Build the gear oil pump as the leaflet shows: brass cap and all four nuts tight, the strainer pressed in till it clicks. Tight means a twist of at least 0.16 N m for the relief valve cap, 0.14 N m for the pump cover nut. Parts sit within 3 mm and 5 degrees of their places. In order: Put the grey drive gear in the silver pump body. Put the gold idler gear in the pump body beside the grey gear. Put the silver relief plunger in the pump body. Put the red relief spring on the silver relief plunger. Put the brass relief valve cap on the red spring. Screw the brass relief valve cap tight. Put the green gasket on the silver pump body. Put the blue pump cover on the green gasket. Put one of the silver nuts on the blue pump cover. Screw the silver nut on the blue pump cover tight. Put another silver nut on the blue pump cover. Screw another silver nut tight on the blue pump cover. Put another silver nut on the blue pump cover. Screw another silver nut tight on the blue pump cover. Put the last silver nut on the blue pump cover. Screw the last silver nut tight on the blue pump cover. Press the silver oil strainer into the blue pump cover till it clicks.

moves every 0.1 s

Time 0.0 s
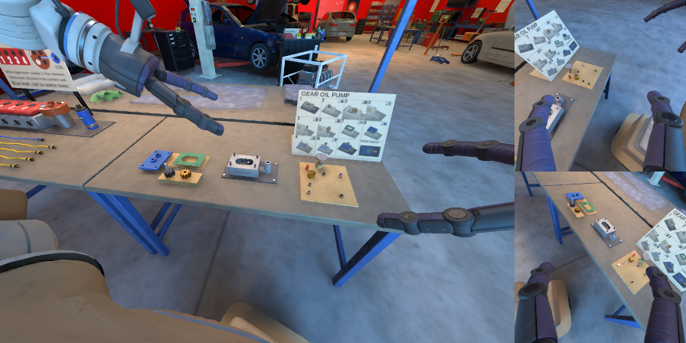C543 R550539288454559566571480568126t500426646i500574647e626522230 L479530324581557518523497403126t500575646i500426647e381525304 E526542

R500499498 L500499498
B502502502
B509507507
B517513514
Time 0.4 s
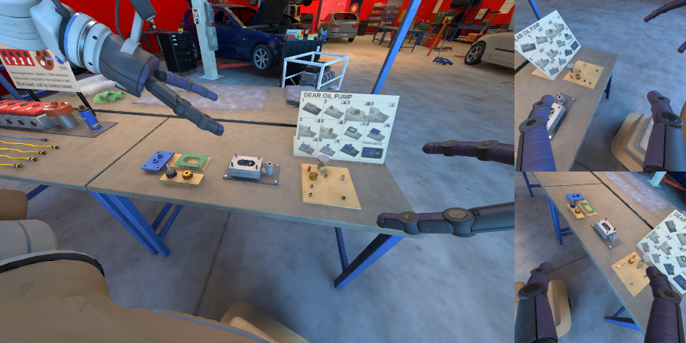C542 R550539289454559566571480568126t500426646i500574647e626522229 L479530325581557518523498403126t500575646i500426647e381525305 E526542

L499500503 B524520521
B530526526
B536530531
B540533534
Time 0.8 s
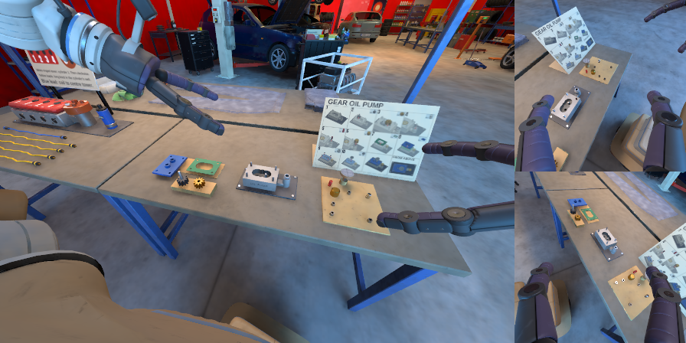C543 R550539289454559566571480568126t500426646i500574647e627522225 L479530325581557518523497403126t500575646i500426647e382525304 E526542

B543536536
B544538538
B542536537
R499498497 B541534535
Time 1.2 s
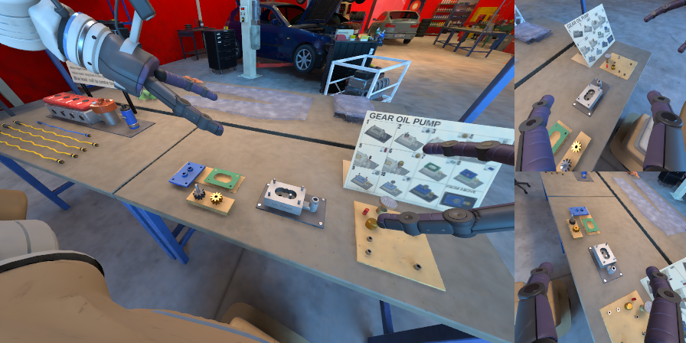C543 R550539288454560566571480568126t500426646i500574647e626522229 L479531324581557517523497403126t500575646i500426647e380525304 E526542

B538531531
B532526527
B525521521
B516514513
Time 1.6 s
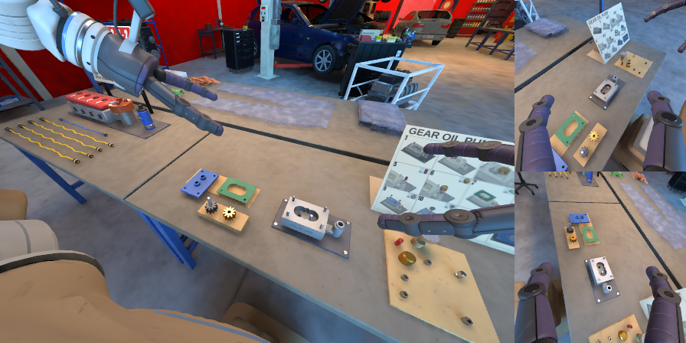C543 R550539288454560566571480568126t500426646i500574647e627522226 L479531324581557517523497403126t500575646i500426647e381525302 E526542

B507506507
hold
hold
hold
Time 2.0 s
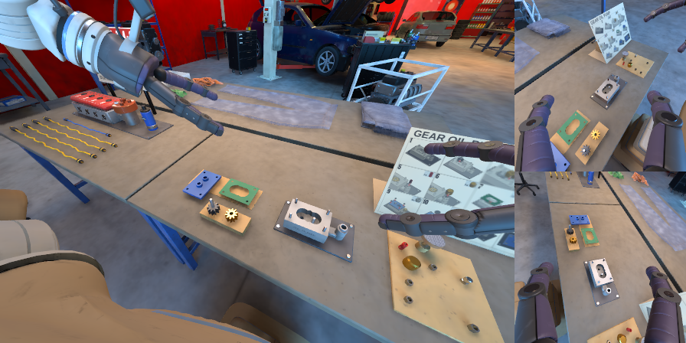C543 R550539288454559566571480568126t500426646i500574647e626522229 L479530324581557518523498403126t500575646i500426647e380525305 E526542

hold
hold
hold
hold
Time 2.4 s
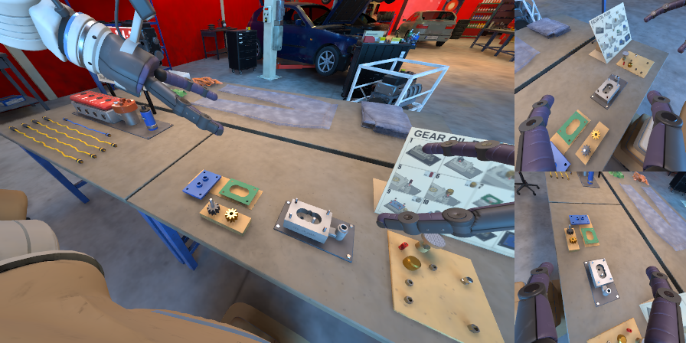C543 R550539288454560566571480568126t500426646i500574647e626522230 L479530324581557517523497403126t500575646i500426647e381525304 E526542

E496501
E476505
E447511
E420517
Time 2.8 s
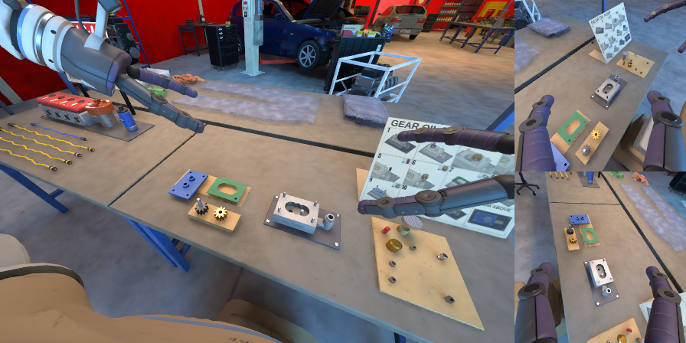C544 R542538295446559559561480576126t500426646i500574647e625521247 L467530321578557528536497407126t500575646i500426647e372524289 E518544

E410519
E424517
hold
hold
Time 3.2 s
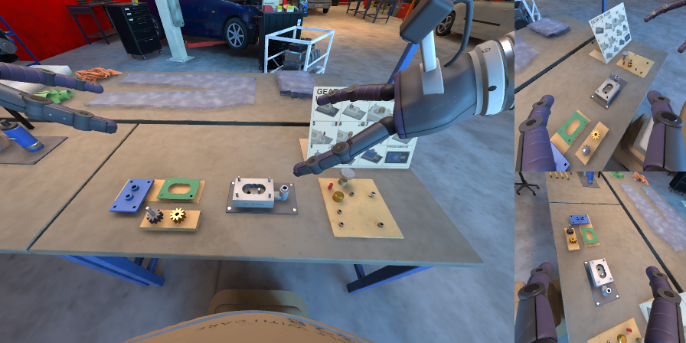C548 R521537305431559541537480591126t500426646i500574647e615520283 L442529309566557549561497421126t500575646i500426647e360523250 E502548

hold
hold
hold
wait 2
R505504501498502500500t500508500i500492500e505501496 L499503499499499501500t500492500i500508500
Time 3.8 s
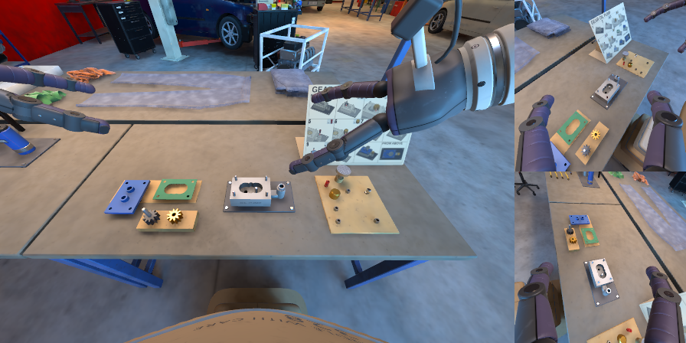C548 R520537306430560539535481592126t500426646i500574647e614520286 L440529308565557551563497422126t500574646i500426647e360523247 E500548

R510509503496504499500t500512500i500488500e510499491 L498508499497498501500t500488500i500512500
R517514505493506498500t500511500i500489500e515498486 L498511499496497501500t500489500i500512500
R522519507490509498500t500509499i500490499e518499483 L497513500495497502500t500491500i500511500
R526524509489512498500t500507500i500489500e519498480 L495518500494495503500t500493500i500511500
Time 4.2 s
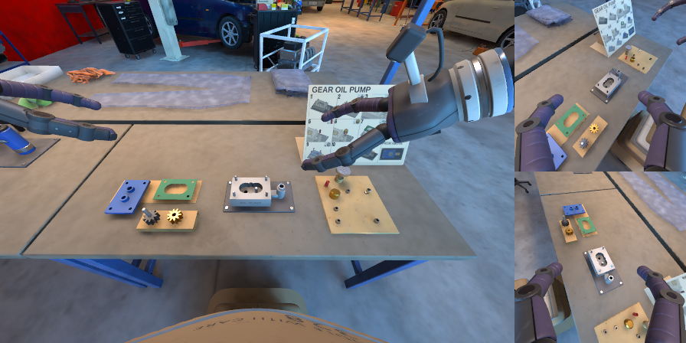C548 R527545309436566539545491589103t500440646i500559647e620519280 L438535308561562549566494426103t500560646i500441647e359523247 E500548

R529527510489513497500i500489500e516499482 L494523500492494504500i500511500
R530528511488514497500t500506500i500488500e512500485 L493526500491493504500t500495500i500511500
R531528511488514497500t500506500i500489500e509505490 L493527500491492504500t500494500i500511500
R531528511489515496500t500507500i500489500e507504493 L492527500491492505500t500493500i500511500
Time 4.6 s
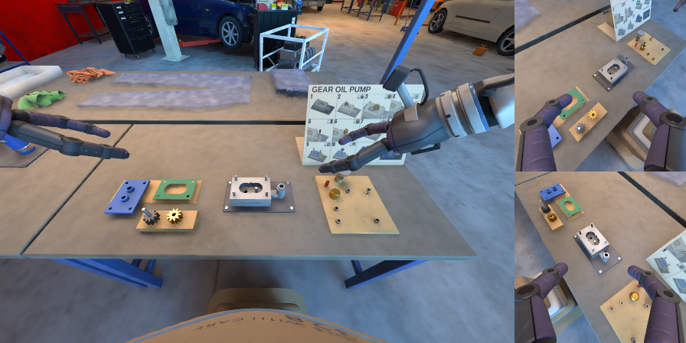C548 R541558314447576539562503578082t500447646i500546647e626520273 L434547308552571547575488435082t500553646i500454647e360524248 E500548

R530528511490516496500t500508500i500488500e505503495 L492527500491492505500t500492500i500511500
R531528512491517497500t500508500i500488500e504501493 L492528500492491505500t500492500i500512500
R531528511491517496500t500508500i500489500e505501495 L492528500492490505500t500492500i500511500
R531527511492517496500t500508500i500495500e502500497 L491528500492490505500t500492500i500505500
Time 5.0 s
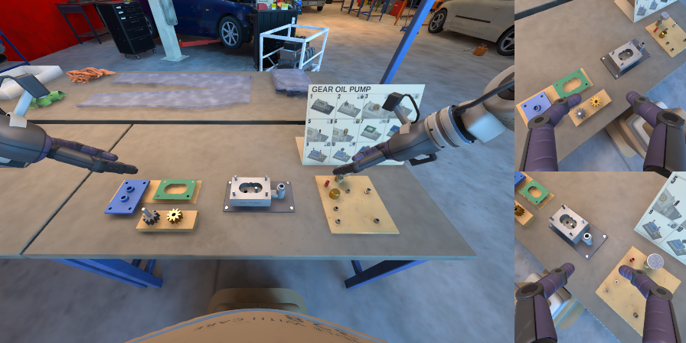C548 R553570319459583539578510562062t500456646i500534647e628521270 L431559309542580544583486446062t500545646i500466647e360524252 E500548

R531528512492517496500t500508500i500496500e501501500 L491529501492490505500t500492500i500505500e505497510
R530527512493518496500t500511500e500501502 L492528501492490506500t500489500e504493510
R531528512494518496500t500503500i500493499e499501502 L492528500493490506500t500497500i500507499e506491510
R531528511494518496500t500511498i500481495e499504504 L491528500494490506500t500489498i500519495e506491509
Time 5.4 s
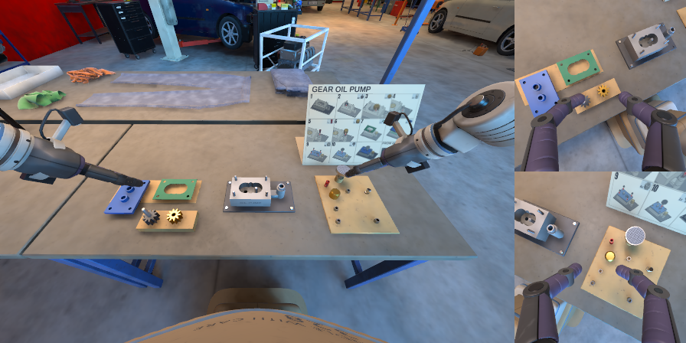C548 R567583325474589537592511537047t500466646i500530647e629522269 L427572309529587539591487461047t500534646i500470647e362521255 E500548

R530527511495518496500t500503499i500496499e498507506 L492527500494490505500t500496499i500504499e507491511
R529527511496518496500t500503500i500505501 L493526500495490505500t500497500i500495501e508491513
R527526511497518496500 L493525500496491505500e509491513
R526526510498517496500 L493524500496492505500e509492514
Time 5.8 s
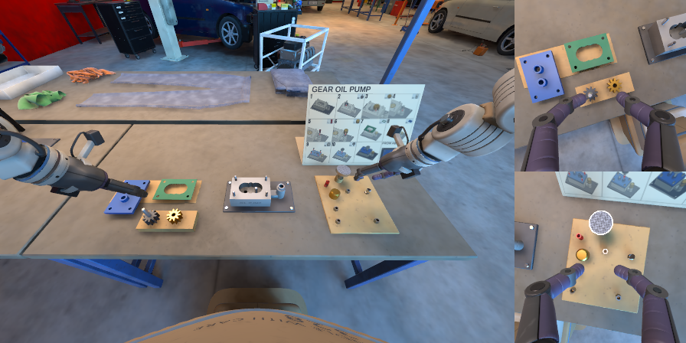C548 R582598331491593535600507507042t500469646i500528647e628525272 L422586310515593534597493477042t500531646i500472647e365518260 E500548

R524525509499515497500 L494522500496492504500e509495515
R522524508500514497500 L494522499497493504500
R521524508500513497500 L495521499498493504500
R519521507500512497500 L496516500498494503500
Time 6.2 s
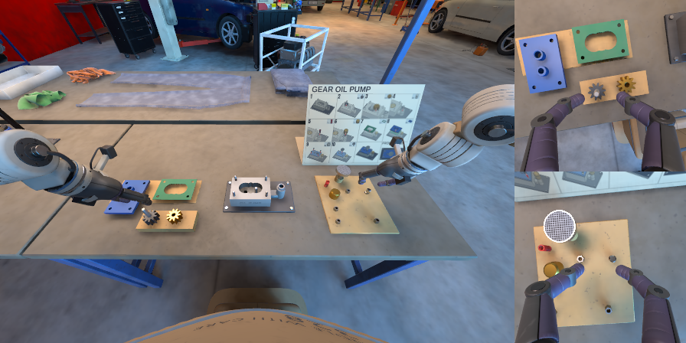C548 R592609335502594534599503486044t500469646i500530647e627530274 L420596310506595531599498488044t500531646i500470647e369517266 E500548

R516518506500510497500 L497511500499496502500
R512514504500508498500 L497509499499497502500
R508509502501506498500 L498507499499498502500
R504504500501503499500 L499503499
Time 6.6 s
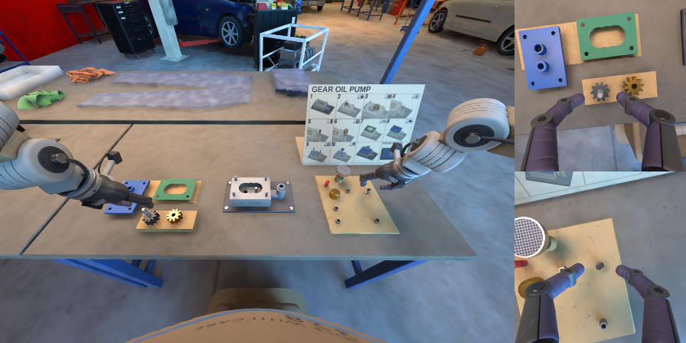C548 R597615337509594534597500475044t500469646i500530647e626533276 L418601310502596529600500492044t500531646i500470647e371518270 E500548

hold
R500498499
L500499499
Lt500494500i500505500
L500502499t500490500
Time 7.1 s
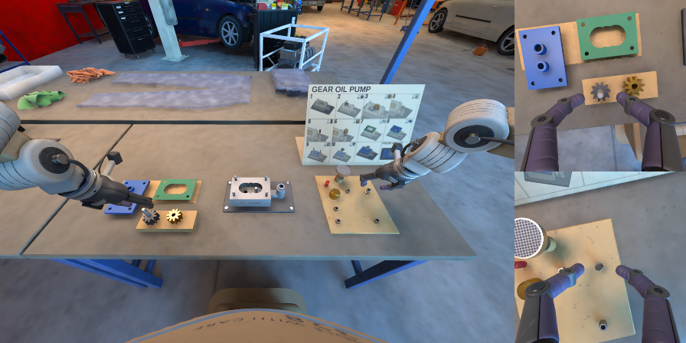C548 R597615337509594534597500475044t500469646i500530647e626533276 L418601310502596529600500492042t500530646i500471647e371518270 E500548

L500505499t500495500i500505500
L500509499t500495500i500505500
L500512499i500505500
L500513499t500492498i500510497
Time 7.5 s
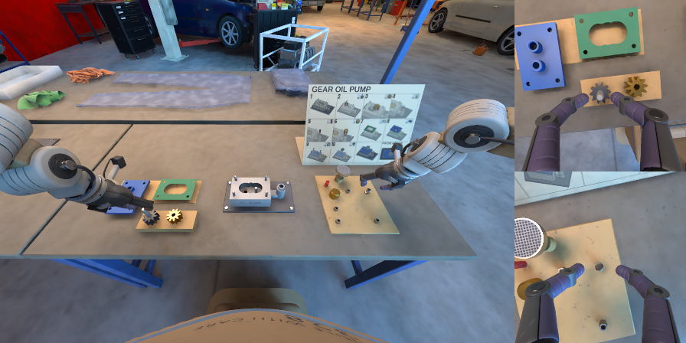C548 R597615337509594534597500475044t500469646i500530647e626533276 L419605310502596529600500492028t500522646i500477647e371521272 E500548

L500512498t500499500i500503500
L500508498
L500504499
L500501499
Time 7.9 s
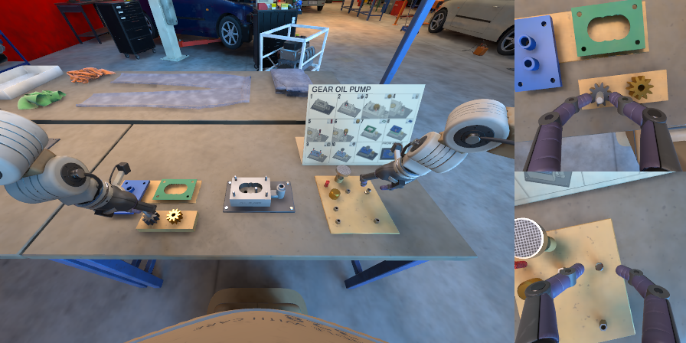C548 R597615337509594534597500475044t500469646i500530647e626533276 L419609310502596529600500492023t500520646i500480647e371523273 E500548

L500500499
hold
hold
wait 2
L500498499
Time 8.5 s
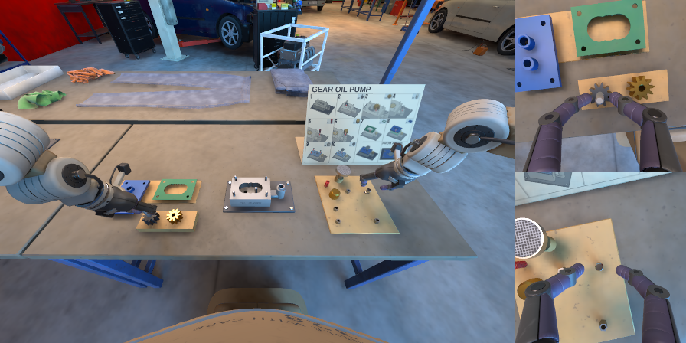C548 R597615337509594534597500475044t500469646i500530647e626533276 L419610310502596529600500492024t500521646i500480647e371524273 E500548

L500497498
hold
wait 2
Lt500495500i500505500
hold
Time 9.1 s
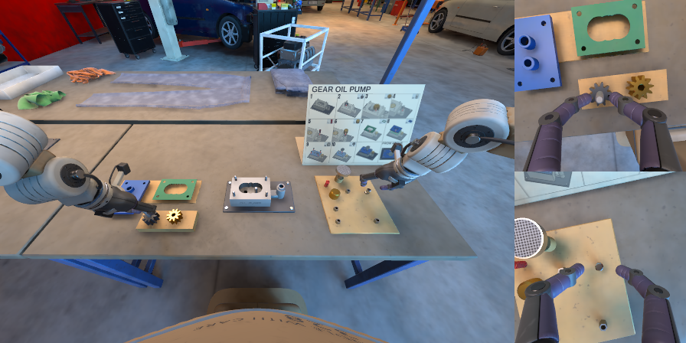C548 R597615337509594534597500475044t500469646i500530647e626533276 L419609310502596529600500492024t500521646i500480647e371523272 E500548

Lt500495500i500505500
Lt500495500i500505500
Lt500495500i500505500
Lt500495500i500505500
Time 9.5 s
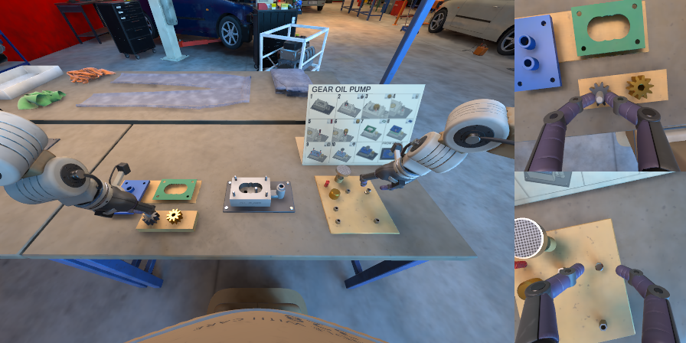C548 R597615337509594534597500475044t500469646i500530647e626533276 L419609310502596529600500492011t500514646i500486647e371523273 E500548

Lt500495500i500501500
Lt500494497i500509496
Lt500489494i500518491
Lt500485491i500526486
Li500524487
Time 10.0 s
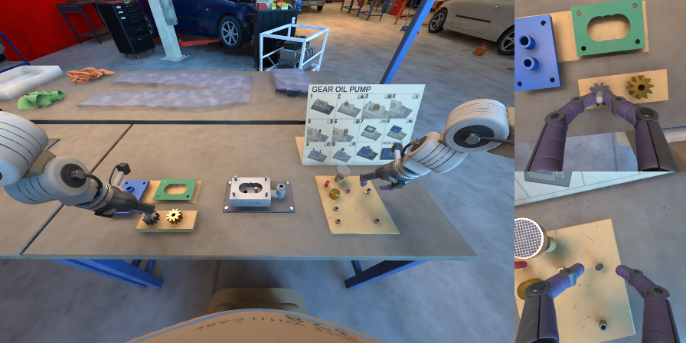C548 R597615337509594534597500475044t500469646i500530647e626533276 L419609310502596529600500492006t500511645i500488646e371523272 E500548

Lt500485493i500524488
L500498499
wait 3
L500497499
L500494499
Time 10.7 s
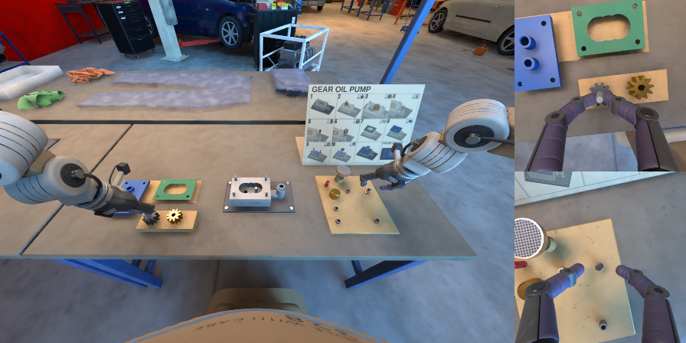C548 R597615337509594534597500475044t500469646i500530647e626533276 L418609310502596529600500492006t500511645i500489646e371523272 E500548

L500490499
L501485499
L507478501500501500500
L515473504500504500500e511480506
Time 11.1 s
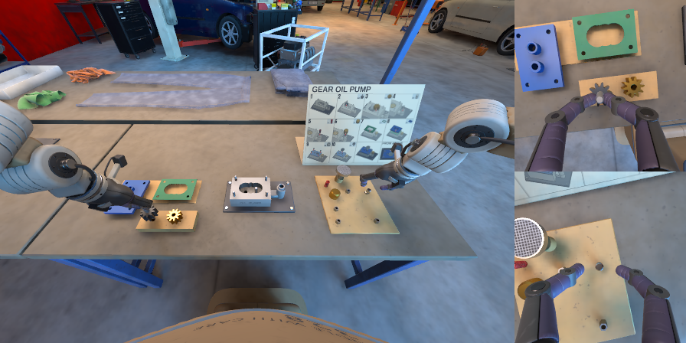C548 R597615337509594534597500475044t500469646i500530647e626533276 L421602311503596529600500490006t500511645i500489646e372520272 E500548

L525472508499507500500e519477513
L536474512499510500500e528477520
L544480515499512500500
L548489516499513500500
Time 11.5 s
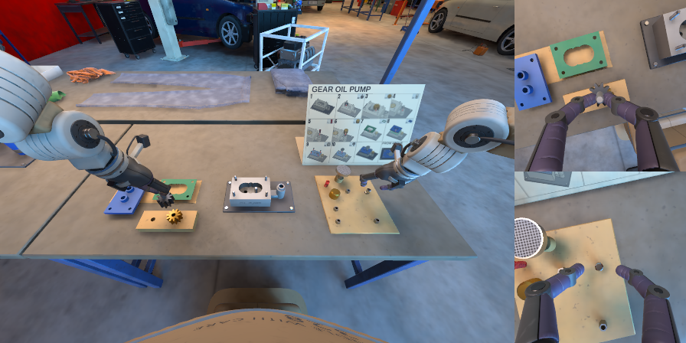C548 R597615337509594534597500475044t500469646i500530647e626533276 L434593316506596527597500477006t500511645i500489646e382510280 E500548

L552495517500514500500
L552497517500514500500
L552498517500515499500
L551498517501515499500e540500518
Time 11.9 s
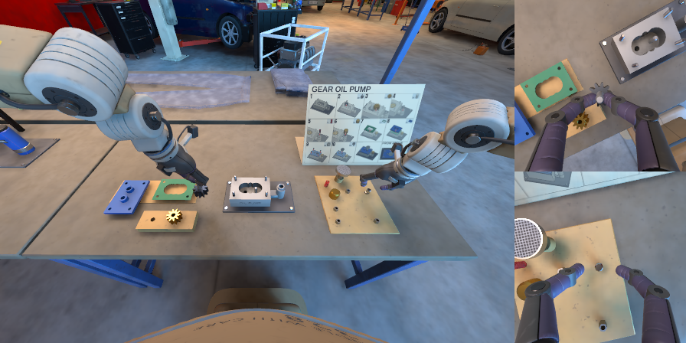C548 R597615337509594534597500475044t500469646i500530647e625533276 L460592325512596524589500454000t500508644i500493644e401509291 E500548

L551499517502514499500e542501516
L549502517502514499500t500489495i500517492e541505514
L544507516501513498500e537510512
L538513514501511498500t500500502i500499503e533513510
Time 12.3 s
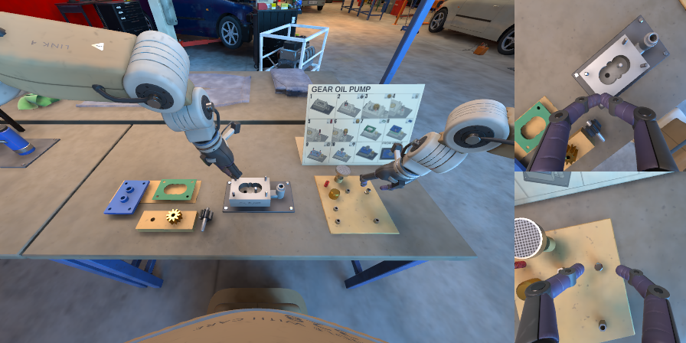C548 R597615337509594534597500475044t500469646i500530647e625533276 L482594332518596522578500437000t500507644i500495644e419510297 E500548

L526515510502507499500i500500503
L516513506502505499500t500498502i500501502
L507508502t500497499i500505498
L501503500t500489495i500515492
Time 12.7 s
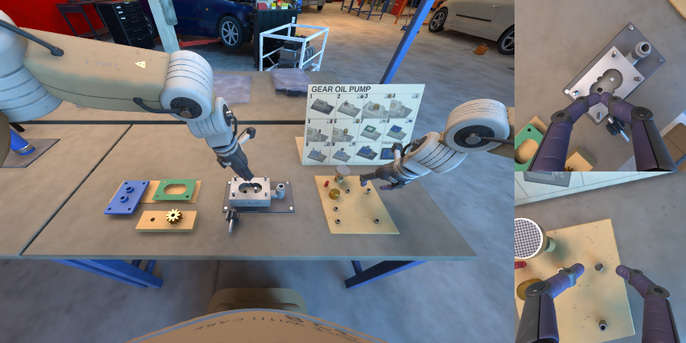C548 R597615337509594534597500475044t500469646i500530647e625533276 L488599334520596522574500432000t500507647i500494647e427514299 E500548

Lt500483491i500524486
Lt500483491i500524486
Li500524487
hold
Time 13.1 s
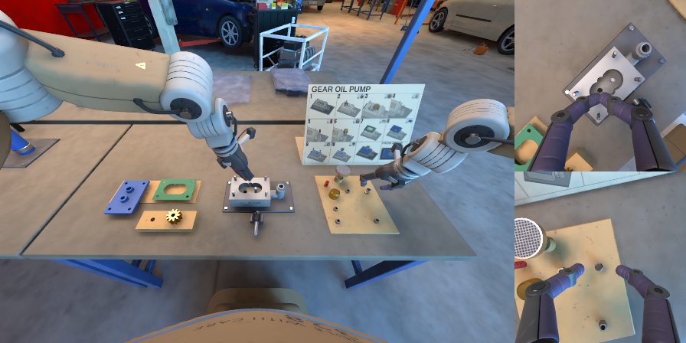C548 R597615337509594534597500475044t500469646i500530647e625533276 L488600335520596522574500433000t500506646i500495646e427514300 E500548

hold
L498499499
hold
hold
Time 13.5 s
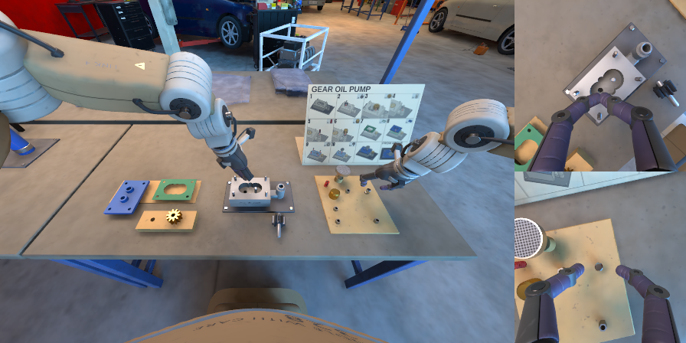C548 R597615337509594534597500475044t500469646i500530647e625533276 L488600335520595522574500433000t500506646i500495646e427514300 E500548

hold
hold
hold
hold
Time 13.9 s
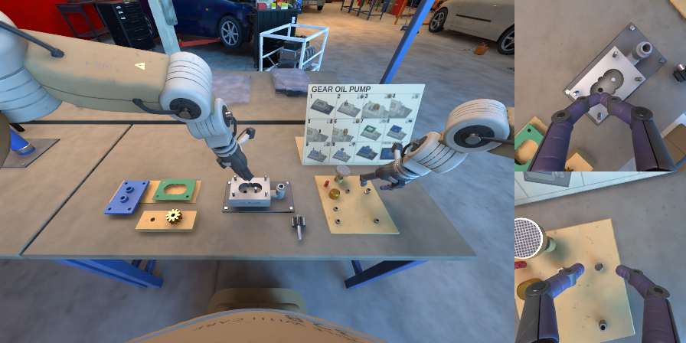C548 R597615337509594534597500475044t500469646i500530647e625533276 L488600335520595522574500433000t500506646i500495646e427514300 E500548

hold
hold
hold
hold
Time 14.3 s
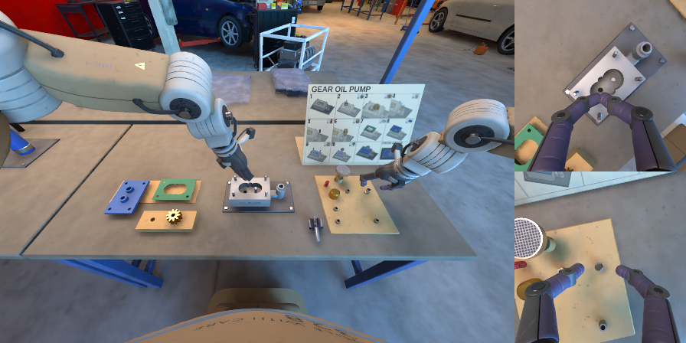C548 R597615337509594534597500475044t500469646i500530647e625533276 L488600335520595522574500433000t500506646i500495646e427514300 E500548

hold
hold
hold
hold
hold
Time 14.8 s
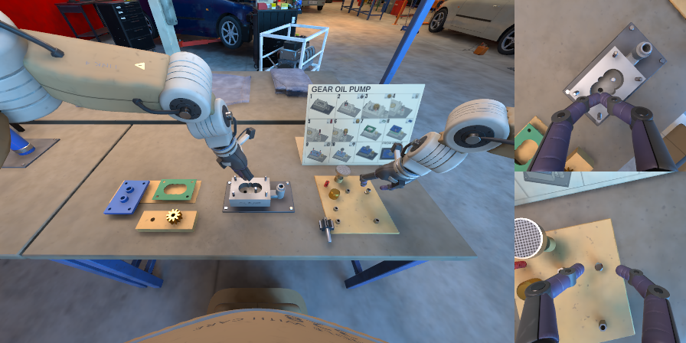C548 R597615337509594534597500475044t500469646i500530647e625533276 L488600335520596522574500433000t500506646i500495646e427514300 E500548

B498495500
B494485500
B489475500
L502498497 B485467500
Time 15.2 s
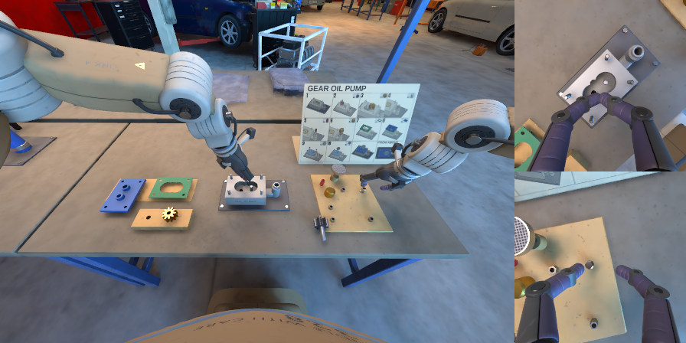C548 R597615336509594534597500475044t500469646i500530647e627533275 L489600334520595522574500433000t500506646i500495646e428514299 E500548

B482459500
B480452500
B479451500
B477449500
